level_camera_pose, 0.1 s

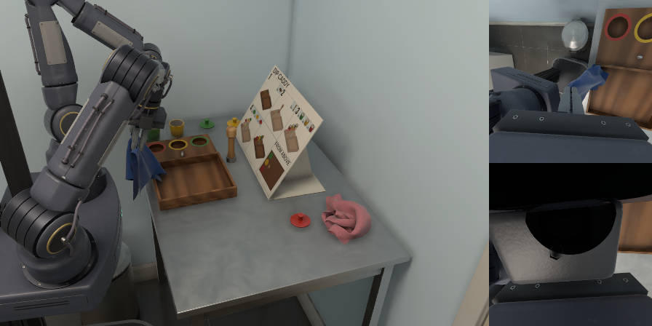R -288 702 1116, -28 96 -10, 91 29 30, 9. L -317 702 1214, -28 96 -10, 91 29 30, 2. Base. Camera 900, 1 56 83, 100 -2 0
R428676529472596490591529530009 L421675554472596490591529530002 B500500500

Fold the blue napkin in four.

R428676529472596490591529530006 L421675553472596490591529530003
